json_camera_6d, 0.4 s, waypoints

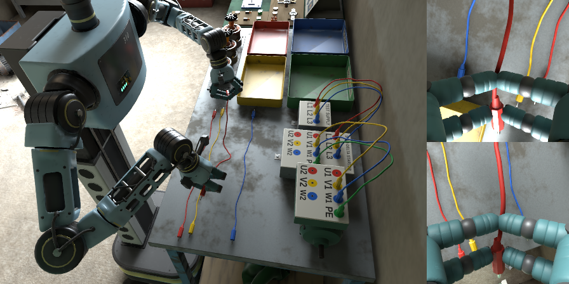R -11 117 903, 36 49 79, 86 15 -48, 0, tips 19 -5 108, 19 7 108, -19 11 108, -19 -12 108. L 56 -154 1180, 26 81 53, -97 20 17, 0, tips 19 5 108, 19 -7 109, -19 -12 107, -19 11 108. Base. Camera 894, -9 -66 -75
{"right": {"position": [-0.011, 0.117, 0.903], "rotation": [0.360, -0.857, 0.368, 0.861, 0.154, -0.484], "gripper": 0.000, "thumb": [0.019, -0.005, 0.108], "index": [0.019, 0.007, 0.108], "middle": [-0.019, 0.011, 0.108], "ring": [-0.019, -0.012, 0.108]}, "left": {"position": [0.056, -0.154, 1.180], "rotation": [-0.032, 0.554, -0.832, -0.966, 0.196, 0.167], "gripper": 0.000, "thumb": [0.019, 0.005, 0.108], "index": [0.019, -0.007, 0.109], "middle": [-0.019, -0.012, 0.107], "ring": [-0.019, 0.011, 0.108]}, "base": [0.000, 0.000, 0.000]}

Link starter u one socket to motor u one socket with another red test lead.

{"right": {"position": [0.100, 0.034, 0.825], "rotation": [0.496, -0.867, -0.046, 0.530, 0.345, -0.775], "gripper": 0.000, "thumb": [0.019, 0.004, 0.101], "index": [0.019, -0.007, 0.097], "middle": [-0.019, -0.003, 0.097], "ring": [-0.019, 0.002, 0.097]}, "left": {"position": [0.161, -0.161, 1.091], "rotation": [0.120, 0.248, -0.961, -0.876, 0.481, 0.015], "gripper": 0.000, "thumb": [0.019, -0.004, 0.101], "index": [0.019, 0.008, 0.096], "middle": [-0.019, 0.001, 0.098], "ring": [-0.019, -0.002, 0.097]}, "base": [0.000, 0.000, 0.000]}
